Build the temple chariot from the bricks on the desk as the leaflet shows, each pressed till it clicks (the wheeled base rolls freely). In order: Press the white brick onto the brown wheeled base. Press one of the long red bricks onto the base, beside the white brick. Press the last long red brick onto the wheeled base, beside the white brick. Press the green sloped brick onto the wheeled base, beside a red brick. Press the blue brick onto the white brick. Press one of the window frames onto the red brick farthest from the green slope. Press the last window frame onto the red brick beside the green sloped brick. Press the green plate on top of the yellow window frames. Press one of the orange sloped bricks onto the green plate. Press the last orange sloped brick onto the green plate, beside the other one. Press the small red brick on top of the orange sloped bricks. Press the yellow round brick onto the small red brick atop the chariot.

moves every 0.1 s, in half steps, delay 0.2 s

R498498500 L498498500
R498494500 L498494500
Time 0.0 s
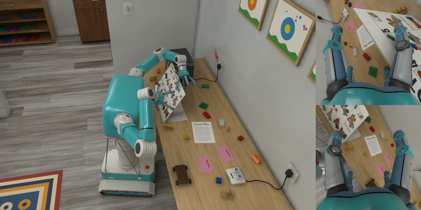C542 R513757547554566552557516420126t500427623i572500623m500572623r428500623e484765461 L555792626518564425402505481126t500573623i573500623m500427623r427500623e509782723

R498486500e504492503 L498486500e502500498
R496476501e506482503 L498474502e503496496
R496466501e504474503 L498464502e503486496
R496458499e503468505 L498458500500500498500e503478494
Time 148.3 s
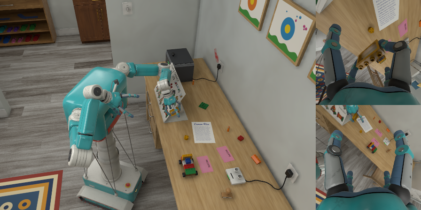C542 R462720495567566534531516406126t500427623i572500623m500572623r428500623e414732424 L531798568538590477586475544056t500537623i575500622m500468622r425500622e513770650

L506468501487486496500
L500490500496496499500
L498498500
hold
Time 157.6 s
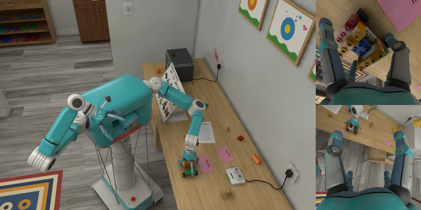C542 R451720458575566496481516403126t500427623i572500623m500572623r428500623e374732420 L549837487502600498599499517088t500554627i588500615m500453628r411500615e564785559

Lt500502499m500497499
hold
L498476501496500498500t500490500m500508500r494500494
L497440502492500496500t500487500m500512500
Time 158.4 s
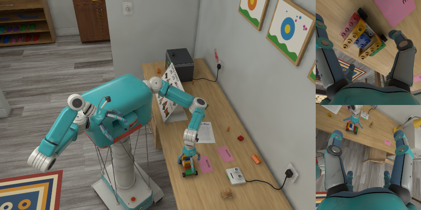C542 R451720458575566496481517403126t500427623i572500623m500572623r428500623e374732420 L549827488506599490599496517108t500560623i596500608m500439624r408500612e567782562

L480478533459500479500t500498500m500501500
L482484526468502484500t500494501i498500502m500516500r497500497
L509490531482504489500t500501500i500500501m500503500r496500496
L548500547500508493500t500494500m500510500r496500497
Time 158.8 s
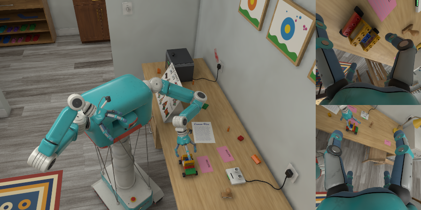C542 R451720458575566496481516403126t500427623i572500623m500572623r428500623e374732420 L545820495523588458597484520094t500554623i596500608m500446623r408500612e570783579

L577508562510512497500t500500499m500494500e509440598
L588512574516514501500e502424599
L589510581517514500500t500502500i502500498r498500498e494420598
L586510588516514498500i502500498
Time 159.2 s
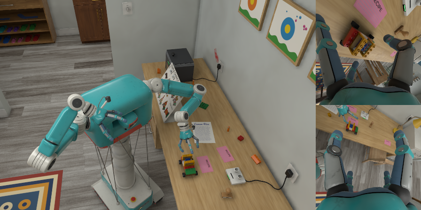C542 R451720458575566496481517403126t500427623i572500623m500572623r428500623e374732420 L551819503526584452596479517082t500550623i596500609m500454624r406500611e571777596

L582510591514514499500
L577510595516516501500
L572510599516516501500
L568512604514514499500
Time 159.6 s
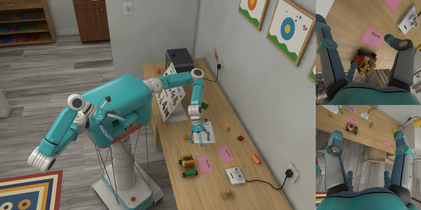C542 R451720458575566496481516403126t500427623i572500623m500572623r428500623e374732420 L573823525521589461597478502090t500552623i595500610m500448624r404500609e567759616

L559510608513514500500
L553510610513514500500
L547510612513514500500
L542510616513514500500
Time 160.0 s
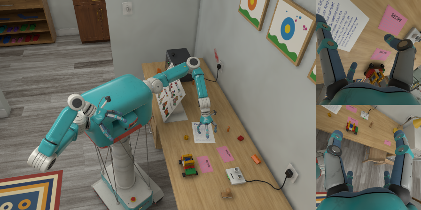C542 R451720458575566496481516403126t500427623i572500623m500572623r428500623e374732420 L588826548517593468597479489090t500552623i595500610m500448623r404500608e560743627

L538508617511514502500
L534508617512514503500
L529510618512514503500
L526510621512516503500
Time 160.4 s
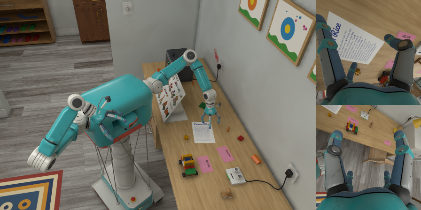C542 R451720458575566496481516403126t500427623i572500623m500572623r428500623e374732420 L598828573513596475595481477090t500552623i595500610m500448623r404500608e554731630

L519512621512518503500
L510512623512518503500
L499512621514518505500
L488514620515520504500
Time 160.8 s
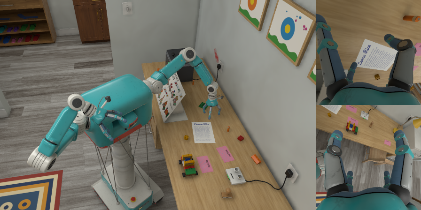C542 R451720458575566496481516403126t500427623i572500623m500572623r428500623e374732420 L604831601509598484593486465090t500552623i595500610m500448623r404500608e552727631

L478518617515520504500
L472522612514520505500
L474530592512516506500
L481538562508512504500
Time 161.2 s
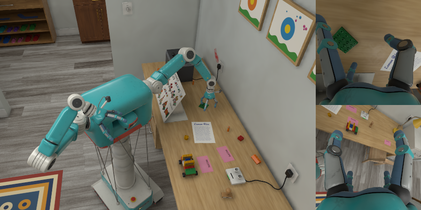C542 R451720458575566496481516403126t500427623i572500623m500572623r428500623e374732420 L602834624504600492588492453090t500552623i595500610m500448623r404500608e551727632

L488534534504506502500
hold
hold
hold
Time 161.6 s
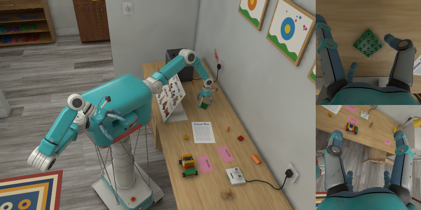C542 R451720458575566496481516403126t500427623i572500623m500572623r428500623e374732420 L597842642500600499582499443090t500552623i595500610m500448623r404500608e552732633

L500498500
L500500500
L502510496500502500500
L505520494
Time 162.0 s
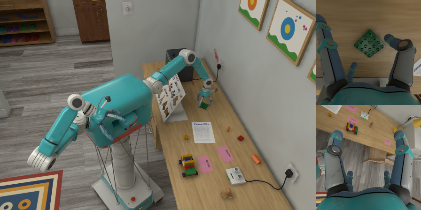C542 R451720458575566496481516403126t500427623i572500623m500572623r428500623e374732420 L597842643500600500582500443090t500552623i595500610m500448623r404500608e552732633

L506526495
L503530498
L500526500
L498520501
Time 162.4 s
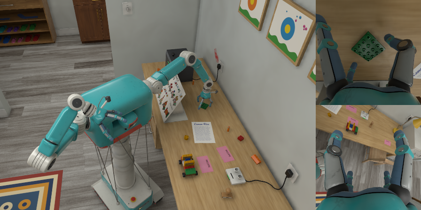C542 R451720458575566496481516403126t500427623i572500623m500572623r428500623e374732420 L598846642500600500582500442090t500552623i595500610m500448623r404500608e554736633

L498510501
hold
L500506500500500500500
hold
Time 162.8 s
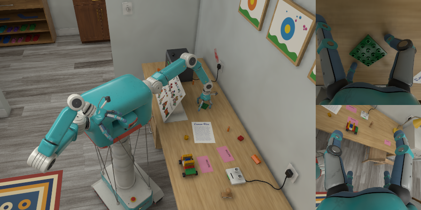C542 R451720458575566496481517403126t500427623i572500623m500572623r428500623e374732420 L598850642500600500582500443090t500552623i595500610m500448623r404500608e555739633

hold
Lt500496500m500505500
Lt500488496m500512497
hold
